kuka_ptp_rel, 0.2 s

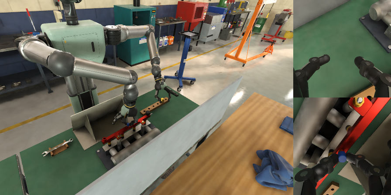R joints 98 -5 -115 75 -71 17 -51, 516 50 161, -7 -5 -100, -76 -65 9, 10, tips 0 -14 144, 23 84 142, 0 13 147, -23 87 141. L joints 83 97 -125 121 -2 -13 147, 476 408 142, 71 -22 -67, -48 -85 -23, 44, tips 0 32 145, 23 -99 132, 0 -30 147, -23 -103 129. Torso joints 872. Base. Camera 1022 -284 833, -58 54 -61, 65 76 5

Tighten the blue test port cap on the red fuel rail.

R: PTP_REL {A1 -1.38, A2 1.56, A3 1.51, A4 -0.22, A5 0.00, A6 -0.48, A7 20.04}
R: GRIP(0.0)
R: SET_index({index_x 0.0, index_y -2.8, index_z 2.2})
R: SET_ring({ring_x 0.0, ring_y -1.0, ring_z 0.2})
L: PTP_REL {A1 -0.22, A2 -0.44, A3 -0.41, A4 -0.36, A5 0.69, A6 0.01, A7 -0.09}
L: GRIP(44.1)
SET_torso({t1 2.9})
